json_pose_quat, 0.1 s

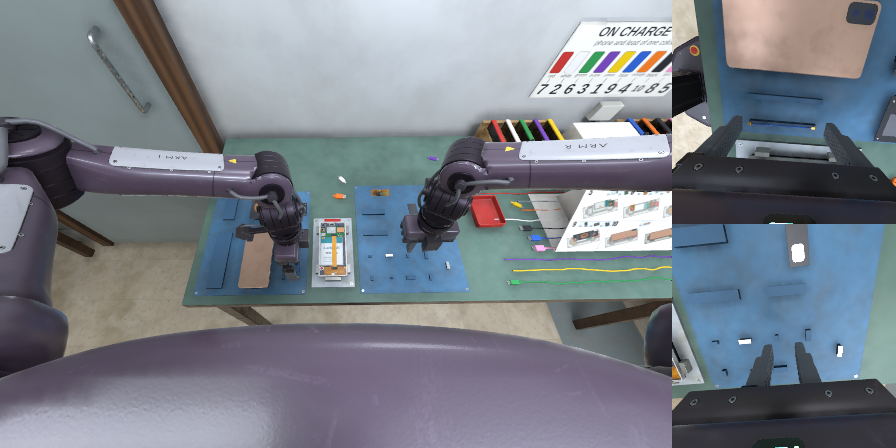R 398 -203 59, 0 -1 -100, 2 -100 1, 27. L 385 105 37, 0 0 -100, 100 1 0, 104. Base. Head 0 60. Camera 122 -1 661, 49 0 -87, 0 -100 0
{"right": {"position": [0.398, -0.203, 0.059], "rotation": [0.003, 1.000, 0.008, -0.001], "gripper": 0.027}, "left": {"position": [0.385, 0.105, 0.037], "rotation": [0.002, -0.703, -0.712, 0.000], "gripper": 0.104}, "base": [0.000, 0.000, 0.000], "head": [-0.002, 1.050]}

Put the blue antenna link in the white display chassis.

{"right": {"rotation": [0.002, 1.000, 0.008, -0.001]}, "left": {"position": [0.384, 0.105, 0.032], "rotation": [0.001, -0.702, -0.712, 0.000]}}
